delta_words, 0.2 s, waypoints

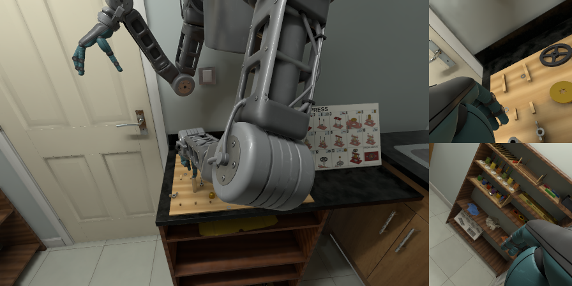R -385 124 695, 0 100 0, -94 0 -35, 96, tips 15 -12 123, 21 106 124, 4 106 125, -13 107 122. L -94 487 605, 0 100 0, 36 0 -93, 31, tips 15 -24 125, 24 -70 126, 6 -70 126, -10 -40 66. Base. Camera 1465, -1 51 86, 100 2 0

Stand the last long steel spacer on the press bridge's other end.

R right 0 L right 1 down 10 open 1t500500500i500500500m500501500r500500500
